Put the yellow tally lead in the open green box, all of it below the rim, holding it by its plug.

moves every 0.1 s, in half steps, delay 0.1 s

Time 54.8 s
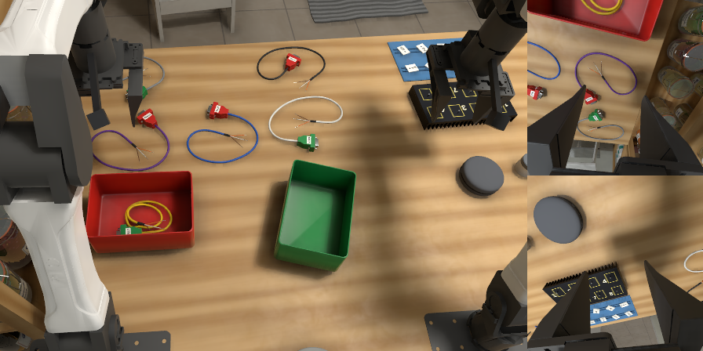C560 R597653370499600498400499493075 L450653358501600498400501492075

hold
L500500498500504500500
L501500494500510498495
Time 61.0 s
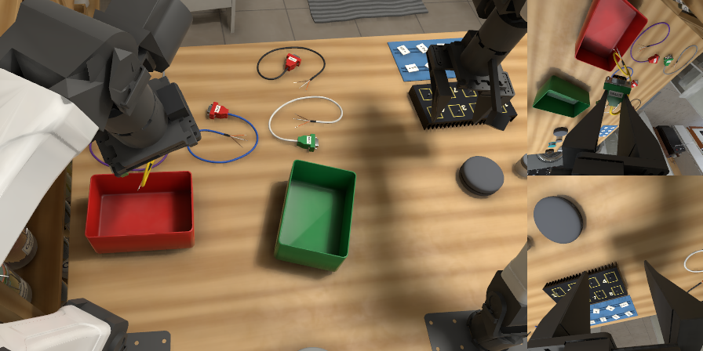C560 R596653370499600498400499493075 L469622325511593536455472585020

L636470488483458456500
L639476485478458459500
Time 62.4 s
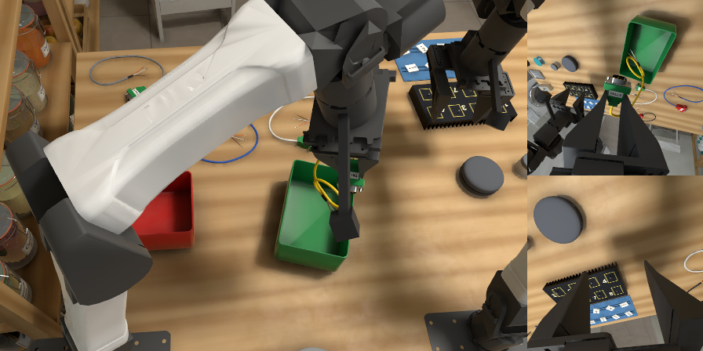C560 R597653370499600498400499493075 L535616319538590521410532528020

hold
hold
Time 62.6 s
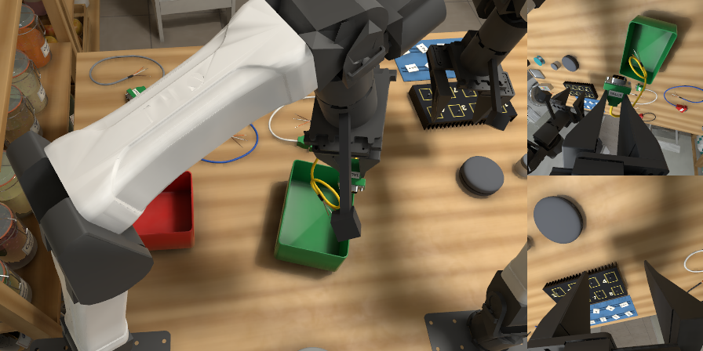C560 R597653370499600498400499493075 L535616319539590521410532528020

hold
hold
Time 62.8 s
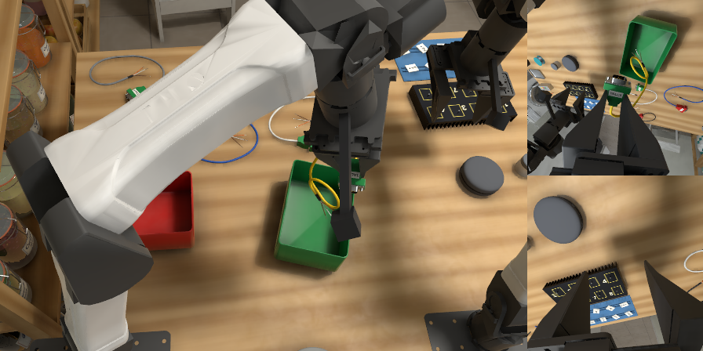C560 R597653370499600498400499493075 L535616319539590521410532528020

hold
hold
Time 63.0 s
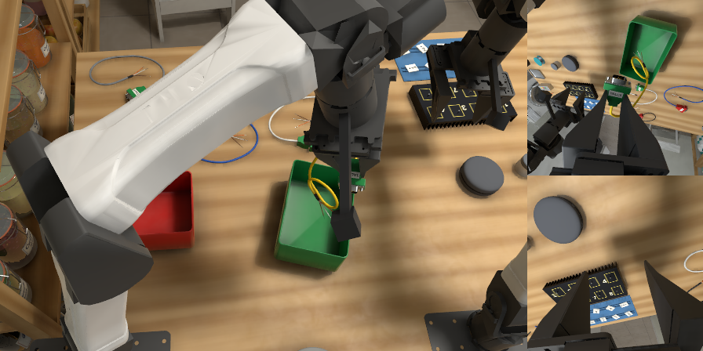C560 R597653370499600498400499493075 L535616319539590521410532528020

hold
hold
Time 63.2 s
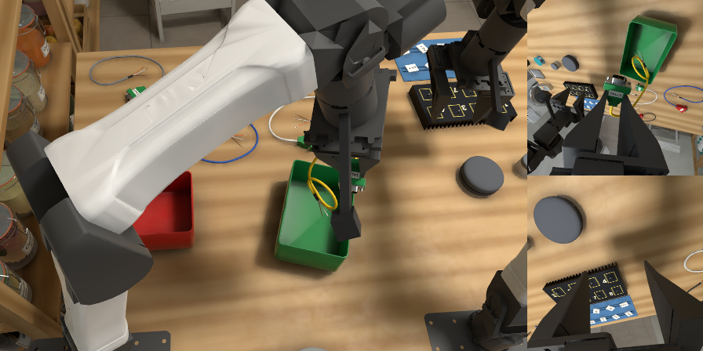C560 R597653370499600498400499493075 L535616319539590521410532528020

hold
L517508504498500500500
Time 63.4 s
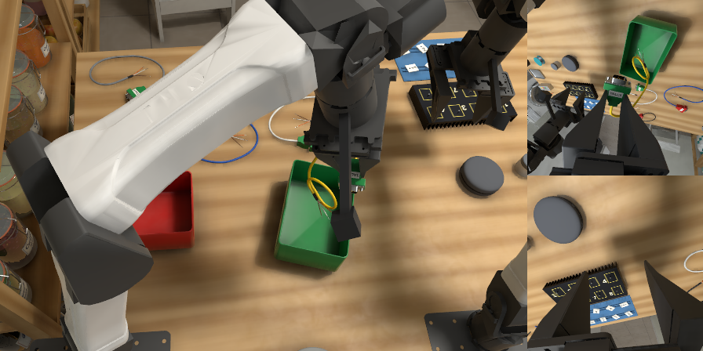C560 R597653370499600498400499493075 L535616319539590521410532528020

L521522505497498505500
L523548507492498511500
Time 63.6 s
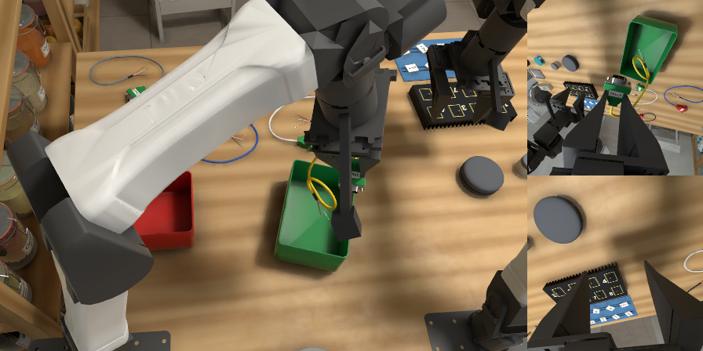C560 R596653370499600498400499493075 L536616320538590521410532528020

L521570507489498518500
L515592508485498524500
